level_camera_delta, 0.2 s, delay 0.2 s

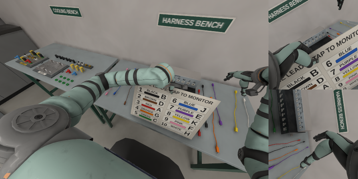R 480 325 294, 40 92 5, -11 -1 99, 81, tips 13 -10 103, 18 89 104, 3 90 105. L 197 375 306, 31 94 -14, -41 0 -91, 0, tips 13 -31 103, 18 -42 105, 3 -41 103. Base. Head 25 48. Camera 636, -1 76 65, 100 1 0

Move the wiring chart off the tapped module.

R500500500t500500500i500500500 L481464462501500500500t504472485i497519489m501506496 B500500500
